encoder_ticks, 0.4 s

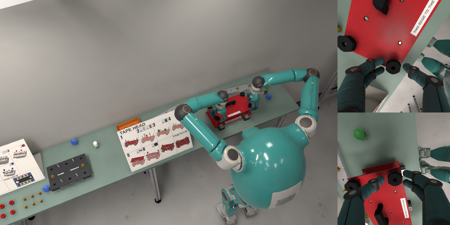R joints 97 65 -78 120 -83 83 85, 393 -154 977, 1 0 -100, -99 17 -1, 40, tips 0 -29 145, 12 27 146, -12 28 147. L joints 114 54 -96 116 -77 71 -73, 388 90 975, 2 1 -100, -91 -42 -2, 40, tips 0 29 145, 12 -28 147, -12 -28 147. Torso joints 474. Base. Camera -490 720 2639, 52 -18 -83, -38 -93 -4
3155,2784,1159,3409,1105,2989,3015,40,0,-29,145,12,27,146,-12,28,147,3345,2662,960,3372,1169,2859,1215,40,0,29,145,12,-28,147,-12,-28,147,474,0,0,2048

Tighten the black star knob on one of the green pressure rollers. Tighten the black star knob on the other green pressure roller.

3139,2779,1179,3408,1102,3001,2400,40,0,-29,145,12,27,146,-12,28,146,3385,2656,910,3368,1192,2822,1821,41,0,30,145,12,-29,147,-12,-29,147,474,0,0,2048
